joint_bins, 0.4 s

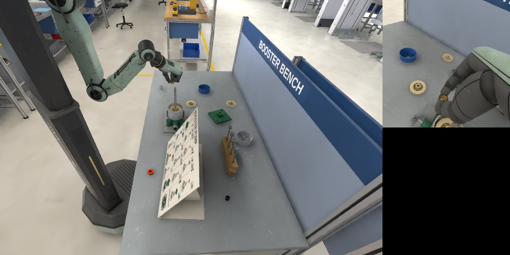R joints 52 -4 139 26 -100 1, 411 -214 273, 19 25 -95, 83 -55 2, 3, tips 21 41 149, 22 72 150, 8 54 76, -14 51 68. Torso joints 781. Base. Camera -272 -892 808, 58 44 -68, 64 -77 4

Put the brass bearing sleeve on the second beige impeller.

156 140 124 140 116 121 1 128 128 128 128 128 128 128 128 128 128 128 128 128 128 128 128
